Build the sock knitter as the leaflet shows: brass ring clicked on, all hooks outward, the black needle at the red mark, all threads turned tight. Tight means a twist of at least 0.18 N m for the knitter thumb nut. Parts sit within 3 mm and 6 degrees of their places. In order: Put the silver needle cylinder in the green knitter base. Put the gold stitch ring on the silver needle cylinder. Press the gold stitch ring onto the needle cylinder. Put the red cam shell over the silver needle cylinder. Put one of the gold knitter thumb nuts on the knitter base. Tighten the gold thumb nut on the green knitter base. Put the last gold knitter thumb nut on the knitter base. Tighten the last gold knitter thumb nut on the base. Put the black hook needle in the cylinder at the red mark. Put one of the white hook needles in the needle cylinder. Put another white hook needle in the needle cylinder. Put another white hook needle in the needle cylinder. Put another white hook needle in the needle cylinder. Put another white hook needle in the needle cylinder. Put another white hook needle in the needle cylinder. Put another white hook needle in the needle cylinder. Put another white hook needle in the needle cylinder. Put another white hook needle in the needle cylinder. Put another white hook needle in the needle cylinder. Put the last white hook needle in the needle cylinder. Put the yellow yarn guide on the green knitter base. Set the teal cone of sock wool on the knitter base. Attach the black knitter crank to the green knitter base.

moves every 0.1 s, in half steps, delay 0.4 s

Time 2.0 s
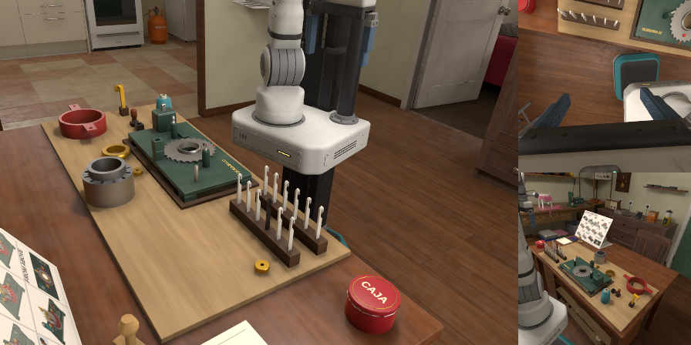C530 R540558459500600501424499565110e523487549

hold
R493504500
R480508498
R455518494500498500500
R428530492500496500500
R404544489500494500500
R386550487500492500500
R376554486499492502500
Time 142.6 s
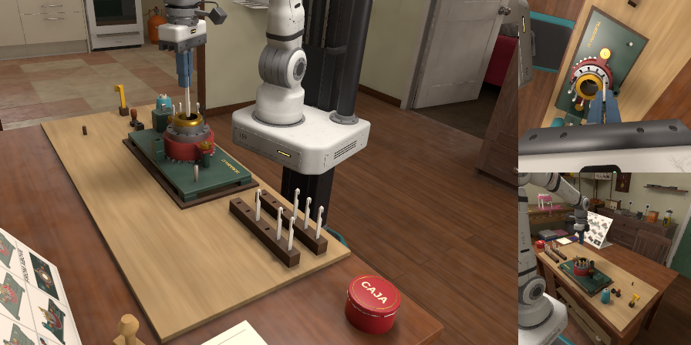C530 R462580477501600500468500405003e515488545

R496540502
R500534500500498500500
R500520500
hold
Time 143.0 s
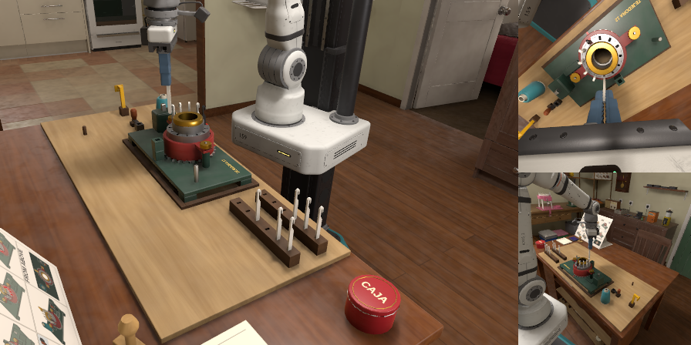C530 R452586485501600500507500400003e512488544

hold
hold
R500506500
R500512500
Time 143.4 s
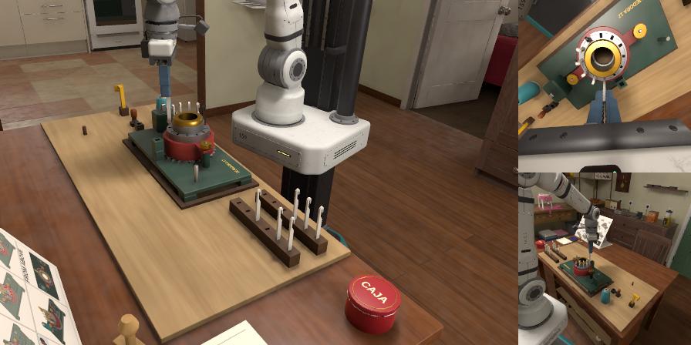C530 R452590485501600500508500400003e510488542

R500522500
R498530499
R500542500
R500550500
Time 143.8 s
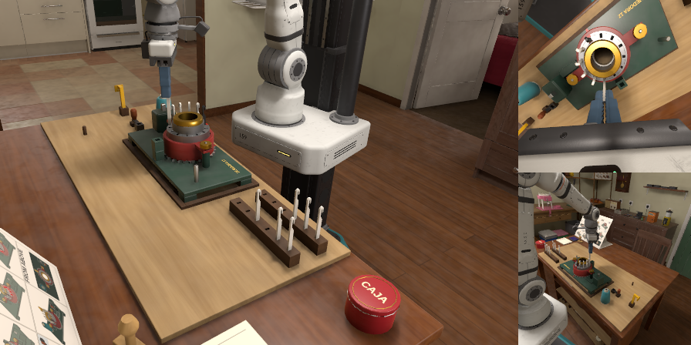C530 R452591485501600500508500400003e510488542

R500544500
R500532500
hold
R500504500
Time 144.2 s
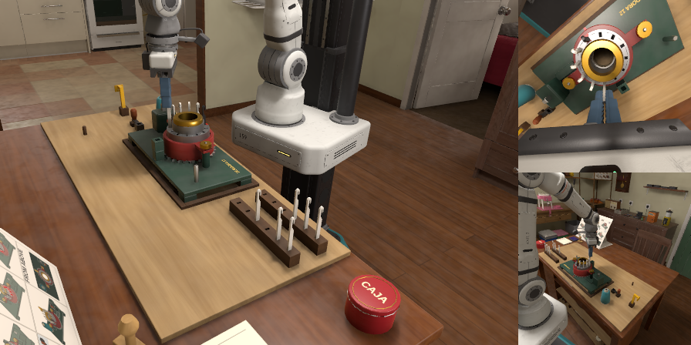C530 R452599485501600500508500400003e507489539

R500500500
hold
R500500500500500500510
hold
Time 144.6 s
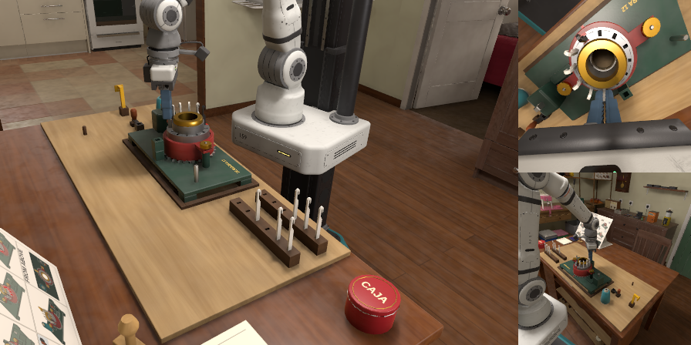C530 R452604485501600500508500400003e505490537

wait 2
R500498500
R500486500
R500472500500502500500
R504462498500504500500
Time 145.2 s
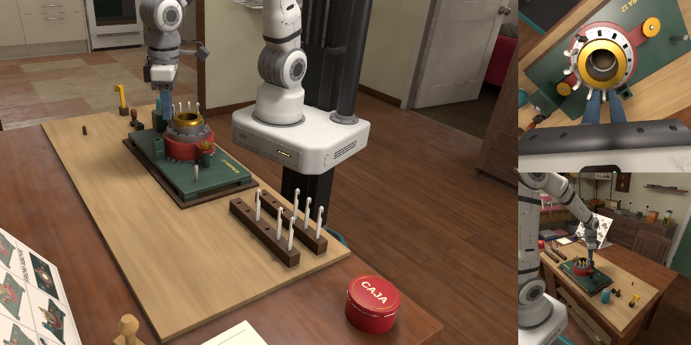C530 R452604485501600500508500400013e505490537

R508462491500510500500
R523474470500532500500
R541490448500558500500
R562506425500582500500
